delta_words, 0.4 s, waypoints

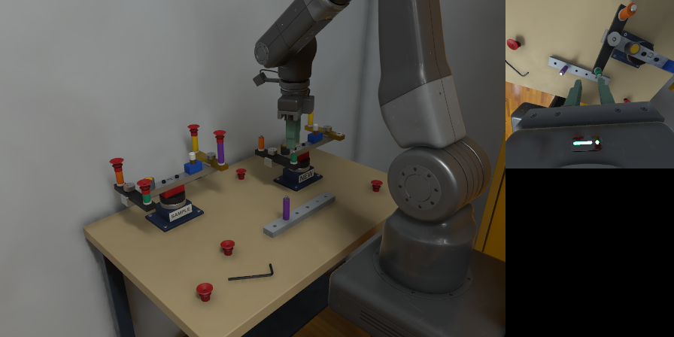R 90 393 947, 0 100 1, 35 -1 94, 30. Base. Camera 1380, -1 44 90, 100 2 0

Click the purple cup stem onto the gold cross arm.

R left 21 down 39 near 77 ccw 3 B500500500
